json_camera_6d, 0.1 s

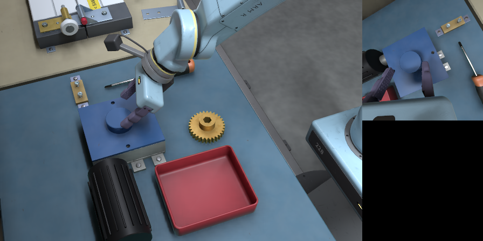R -108 -50 802, -66 51 56, -9 -79 61, 63. Camera 698, 0 -62 -78
{"arm": {"position": [-0.108, -0.050, 0.802], "rotation": [-0.749, -0.349, -0.562, -0.093, -0.786, 0.612], "gripper": 0.063}}

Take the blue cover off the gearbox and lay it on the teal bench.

{"arm": {"position": [-0.106, -0.048, 0.802], "rotation": [-0.751, -0.351, -0.560, -0.088, -0.787, 0.611], "gripper": 0.063}}
